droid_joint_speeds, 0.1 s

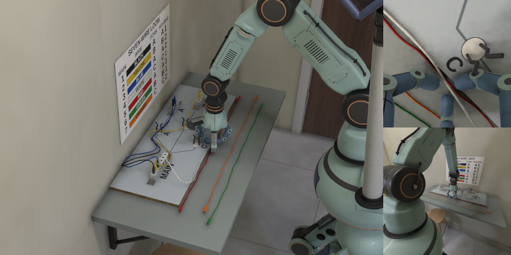R joints 2 35 114 1 24 67, 423 -17 13, -1 0 -100, 33 -94 -1, 22, tips 0 -19 132, 16 10 133, -16 9 132. Torso joints 274. Base. Camera -9 1444 1254, 26 -75 -61, -94 -34 2

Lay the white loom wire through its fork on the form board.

[0.00, 0.00, 0.00, 0.00, 0.00, 0.00, 0.91, 0.000, 0.025, 0.000, -0.021, -0.015, 0.000, 0.020, -0.011, 0.000, 0.000, 0.000, 0.000, 0.00]
